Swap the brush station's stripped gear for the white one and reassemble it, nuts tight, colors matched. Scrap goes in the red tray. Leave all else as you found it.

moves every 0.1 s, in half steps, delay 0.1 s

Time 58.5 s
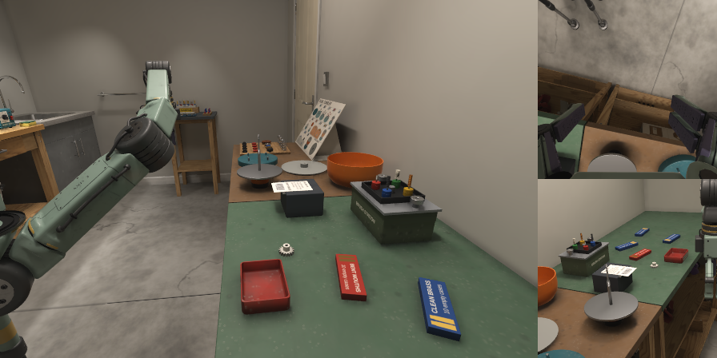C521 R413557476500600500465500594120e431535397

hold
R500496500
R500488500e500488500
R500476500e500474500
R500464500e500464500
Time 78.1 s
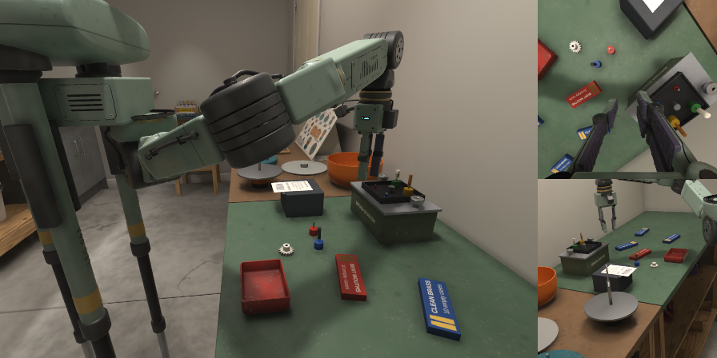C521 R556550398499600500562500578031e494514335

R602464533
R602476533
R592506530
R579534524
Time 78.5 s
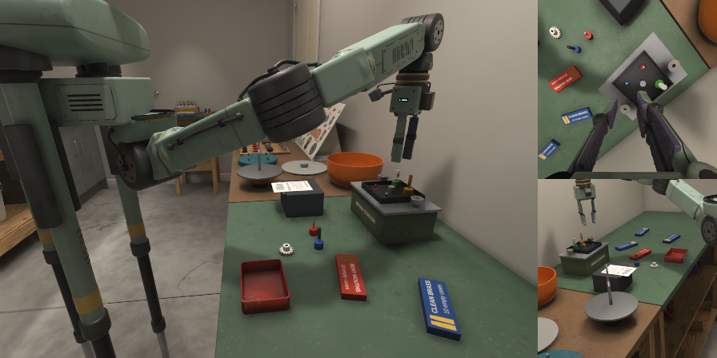C521 R575544405499600500562501578031e506511354

R548546513
R519544506
R504530500
R502514498
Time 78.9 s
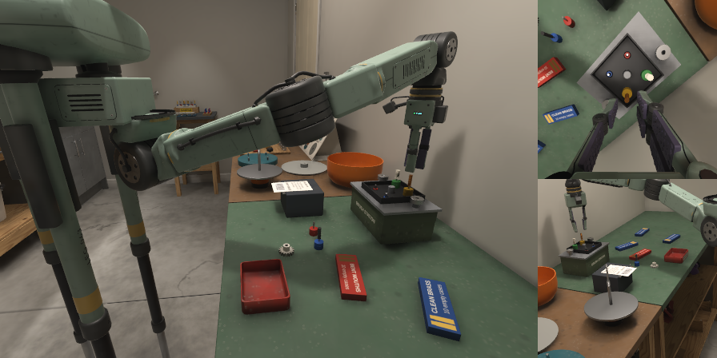C521 R586552409499600500562501578031e512515363

hold
hold
hold
R500516500
R498534500
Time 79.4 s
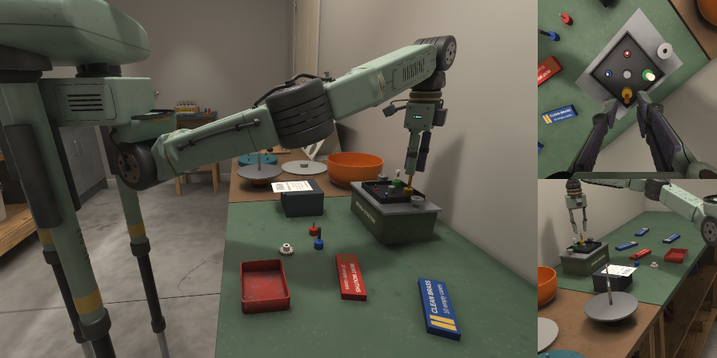C521 R586553408500600500562500578031e512516362

R500546498
R500546498
R500540500
R500530502
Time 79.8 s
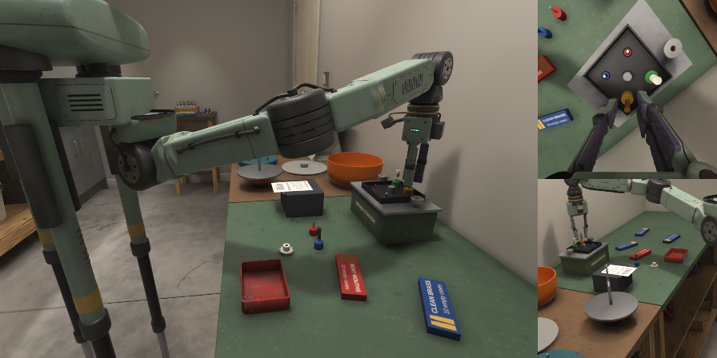C521 R586561408500600500562500578031e512520360

R500514500
hold
R500500500
R500500500500500500469
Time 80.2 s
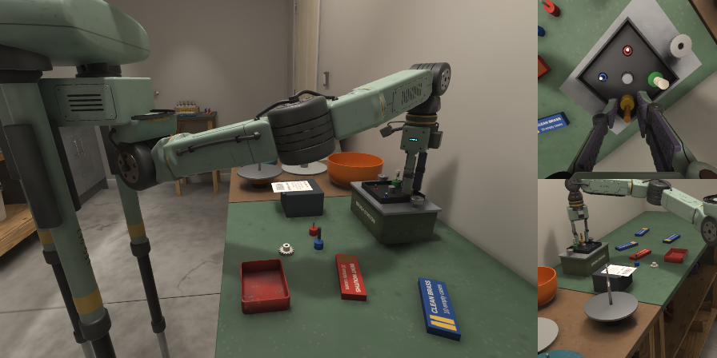C521 R586565408500600500562500578031e512522359

hold
hold
hold
hold
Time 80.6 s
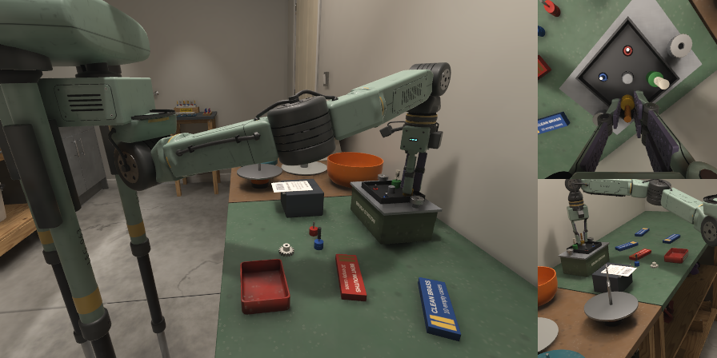C521 R586565408500600500562500578021e512522359

hold
hold
hold
hold
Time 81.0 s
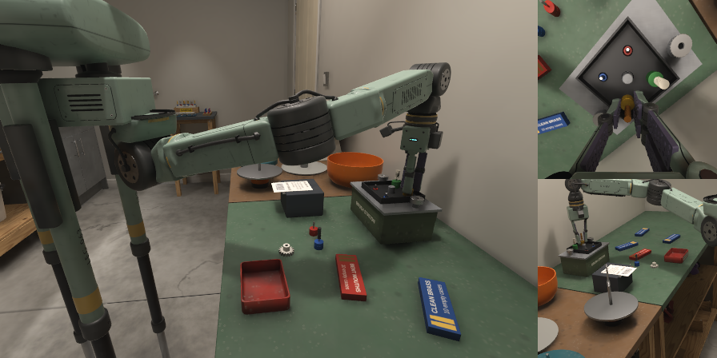C521 R586565408500600500562500578020e512522359

hold
R500480500
R498460500
R481432496
R459420490
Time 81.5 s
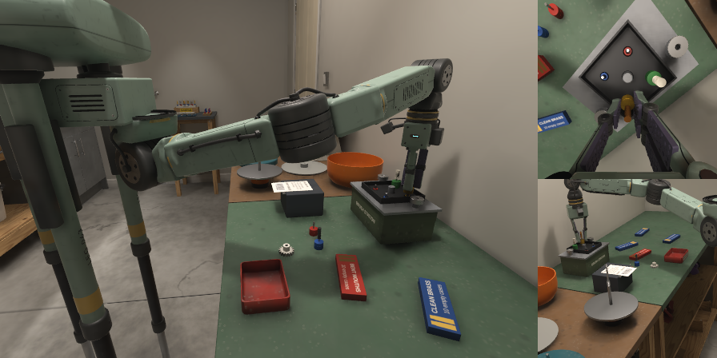C521 R586561408500600500562500578020e512520359

R430456482
R409486476
R396500473
R394506473
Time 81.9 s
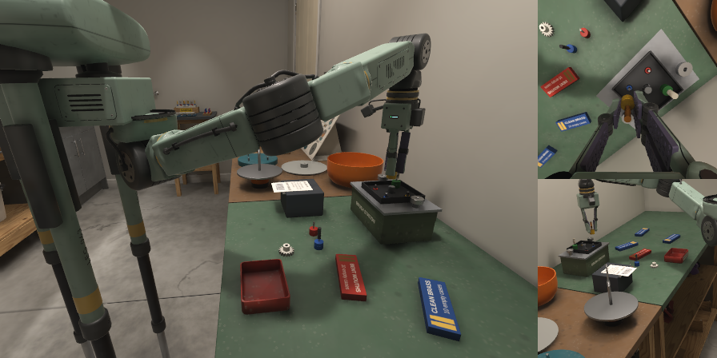C521 R569552404501600499562500578020e505514349

R399528475
R407550476
R423574480
R442592484
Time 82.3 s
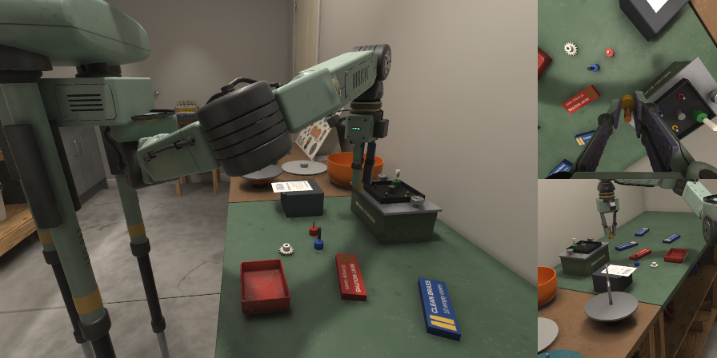C521 R551557399501600499562500578020e493516333

R458606488
R471606493
R486592498
R496572500
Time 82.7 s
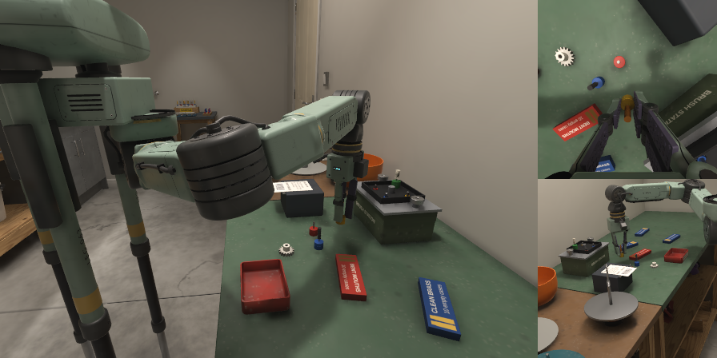C521 R541580397500600500562500578020e487527325

R500552500
R500532500500500500511
R500514500
hold
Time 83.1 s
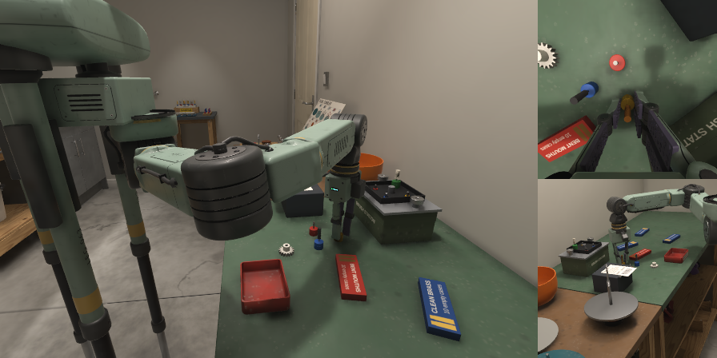C521 R541590397500600500562500578024e488533324

hold
hold
hold
R500476500
R500450500
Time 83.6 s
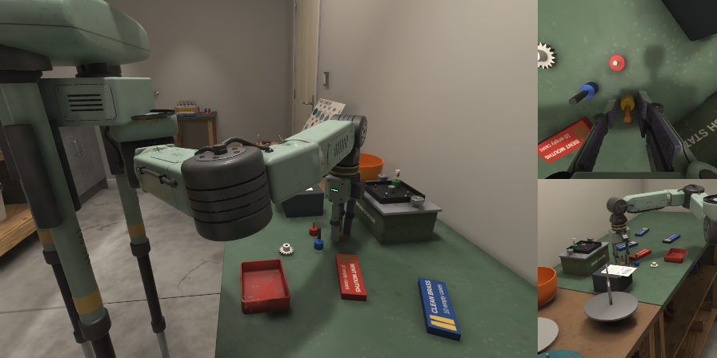C521 R541590397500600500562500578031e488533324

R500422500
R502406502
R513398509
R528400517
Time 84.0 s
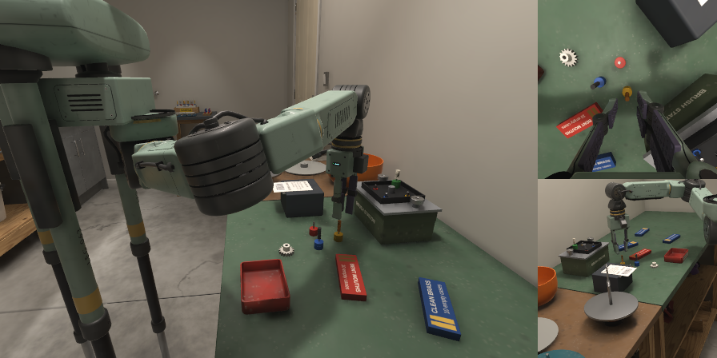C521 R542573397500600500562500578031e487525325

R545408525
R556422534
R569436541
R578446548
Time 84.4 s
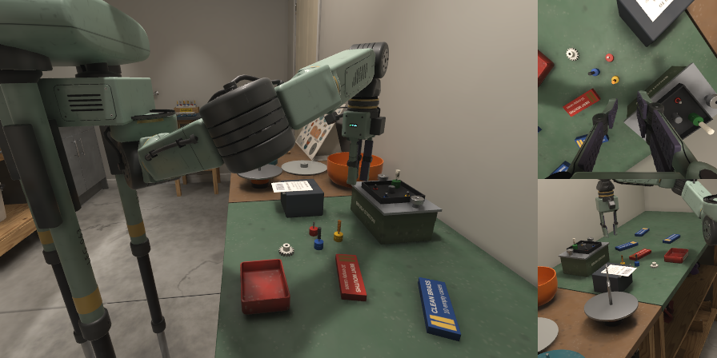C521 R552554403499600500562500578031e493516334

R582458547
R586466549500500498500
R588474553
R590484552
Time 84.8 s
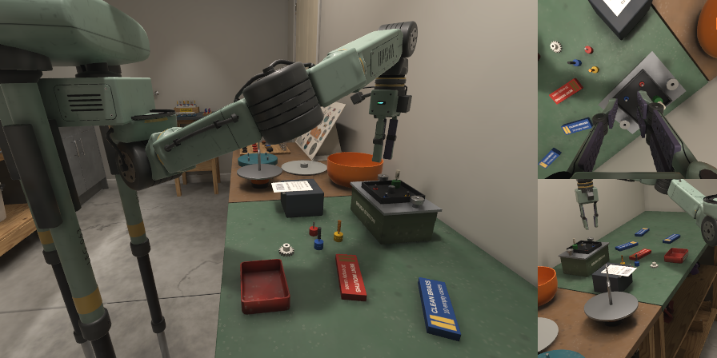C521 R569545413499600500562500578031e505511352

R577512544
R562538533
R534548518
R515542506
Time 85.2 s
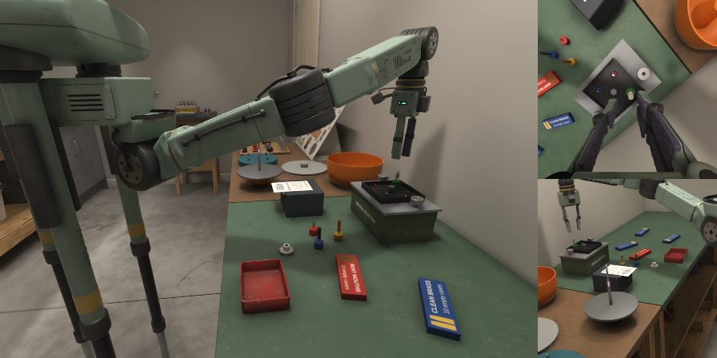C521 R584548422499600500562501578031e514512370

R502528502
hold
R500504498
R502502498
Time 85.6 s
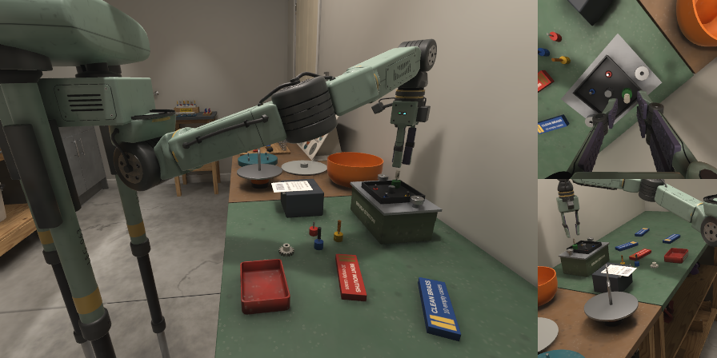C521 R584553423500600500562500578031e515515370

hold
hold
R498516500
R498532500
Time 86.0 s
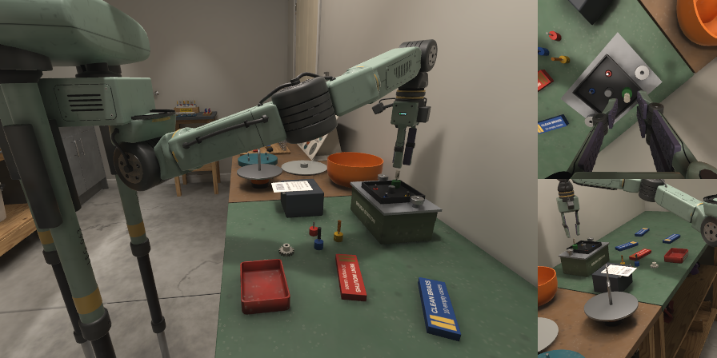C521 R584553422500600500562500578031e515515370

R500544500
R500548500
R500540500
R500530500
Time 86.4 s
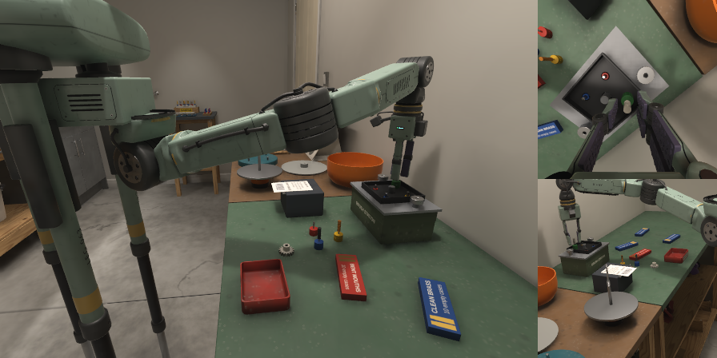C521 R584563422500600500562500578031e515519367

R500514500
hold
hold
R500500500500500500469
hold
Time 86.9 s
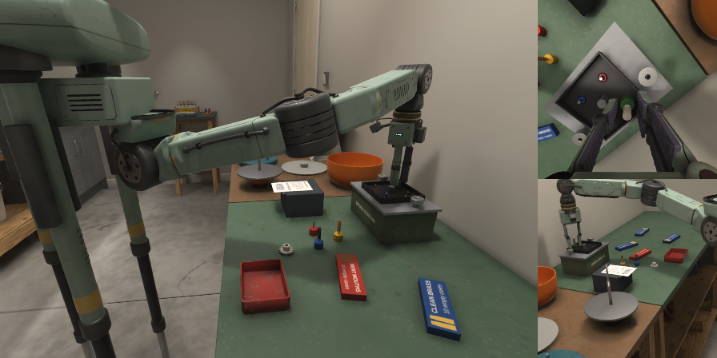C521 R584565422500600500562500578031e515521366

hold
hold
hold
hold
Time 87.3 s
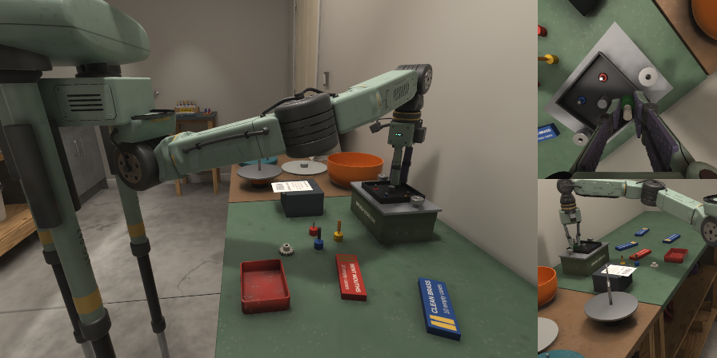C521 R584565422500600500562500578020e515521366

hold
hold
hold
hold
R500480500
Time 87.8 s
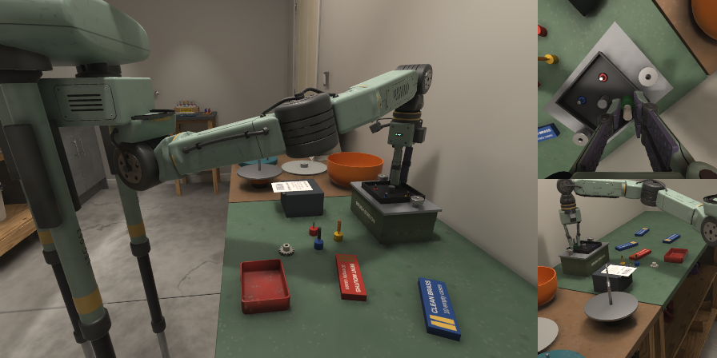C521 R584565422500600500562500578019e515521366

R498460500
R481432496
R461424490
R432456483
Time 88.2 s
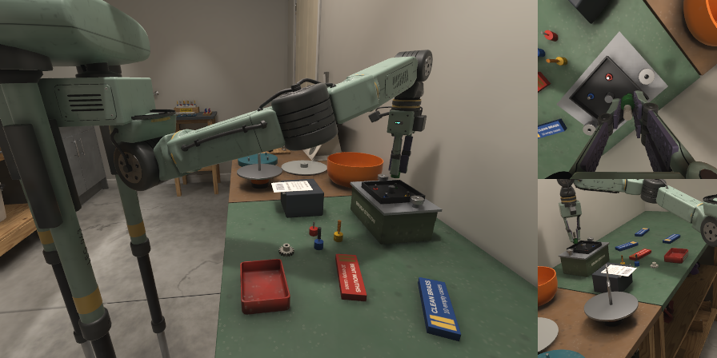C521 R581556422500600500562500578019e514517367

R407486478
R394500473
R390504474
R399524477
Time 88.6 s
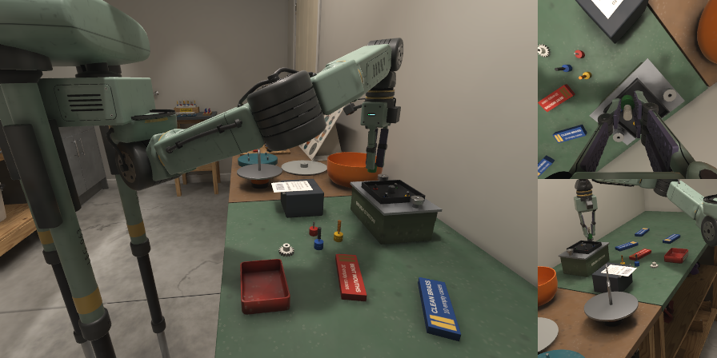C521 R562552417502600500562499578019e506513352

R407548478
R426572482
R442590486
R461602492
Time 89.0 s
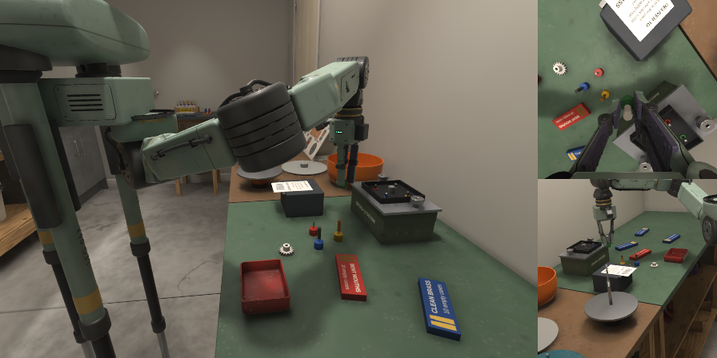C521 R544564413501600500562500578019e498517338

R473604495
R485590496
R494574499
R498554500
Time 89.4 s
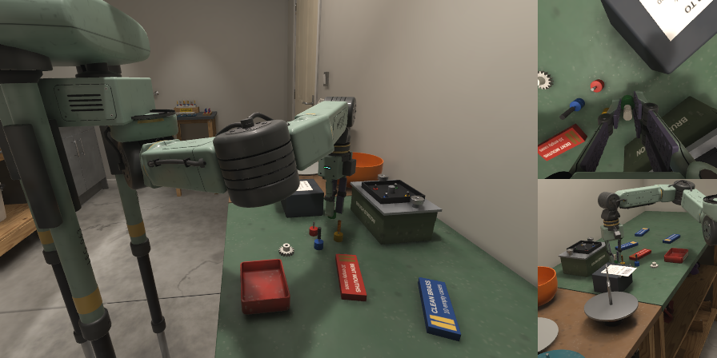C521 R540582411500600500562500578019e496527333

R500532500500500500511
R500514500
hold
R500500500
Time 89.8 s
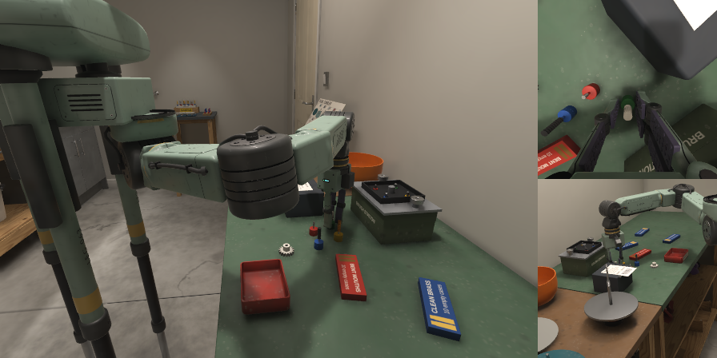C521 R539590411500600500562500578030e496531332

hold
hold
R500482500500510500500
R500464500500526500500
R500452500500558500500
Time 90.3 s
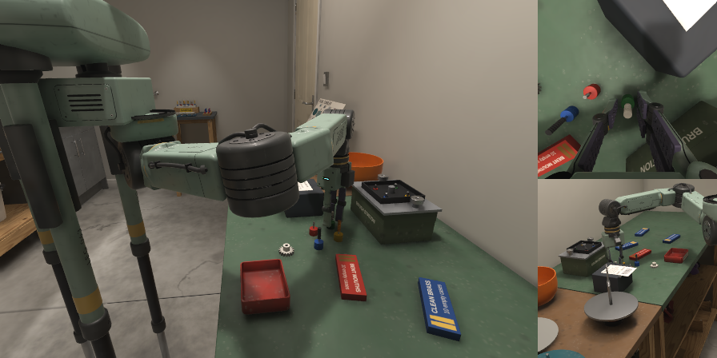C521 R539589411500600500564500577031e496530332

R500448500500588500500
R504446502500604500500e489440509
R508446503500608500507
R515450508500608500500
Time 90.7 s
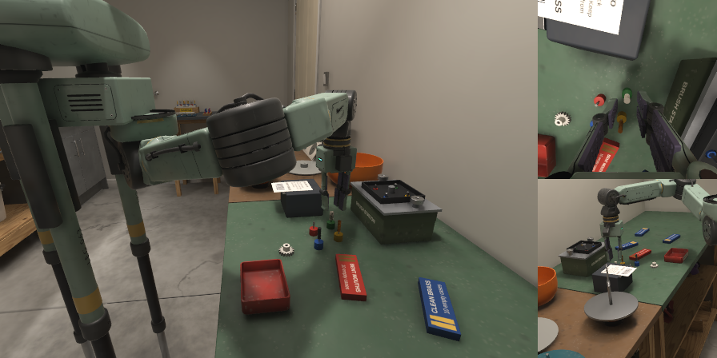C521 R540577412500600500598500521031e494520333

R522452514500608500500e507466523
R526454515500608500500e513480525
R528456517500608500500e519492524
R530460517500606500500e519490526
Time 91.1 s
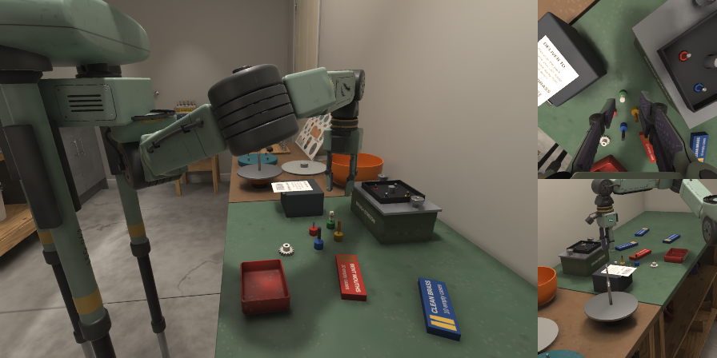C521 R544568414500600500588500453038e495512338

R534464518500606500500e517484530
R538472520500608500500e524494534
R541480524500608500500e522490536
R545488527500610500500e526496539
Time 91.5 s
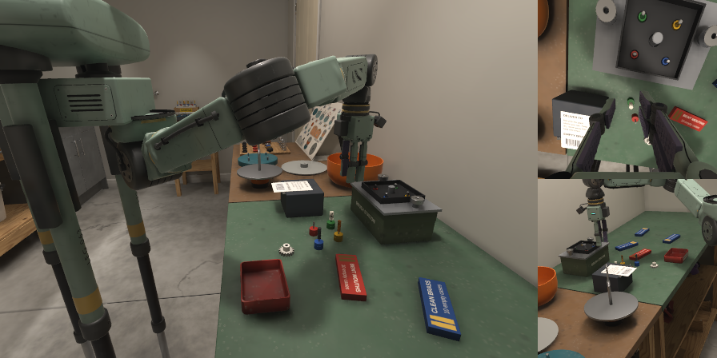C521 R551560418500600500530500405038e499510344

R547490527500606498500e529502541
R547494527500608498500e525492546
R547494527500606500500e519482548
R547492527500606500500e525502546
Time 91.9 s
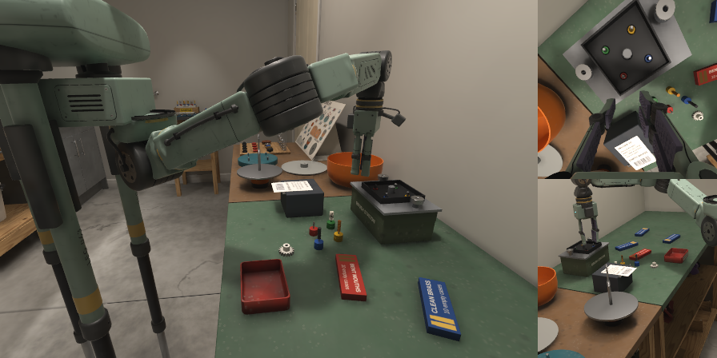C521 R562558424500600500444500417038e505509354

R549492527500608498500e527508547
R549496527500606498500e522498550
R547492525498604498500e516488553
R545492525500602500500
